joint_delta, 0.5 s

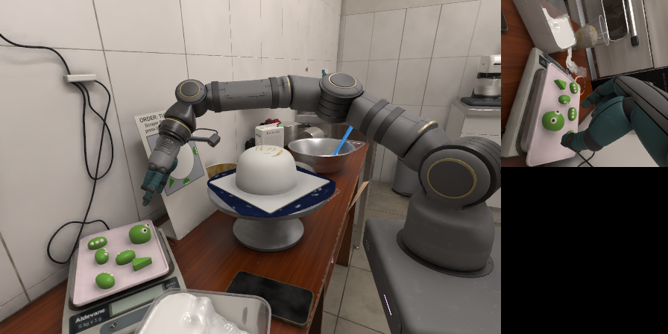R joints -137 -64 -106 65 -19 63 -98, 611 57 957, 39 12 -91, -13 99 7, 30, tips 13 10 105, 12 69 106, 5 36 62. Torso joints 488. Base. Camera 324 470 1182, 20 -91 -35, -98 -20 -3

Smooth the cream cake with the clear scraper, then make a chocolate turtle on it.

R415448475428453514433499t500500500i501500500m500500500 B500500500
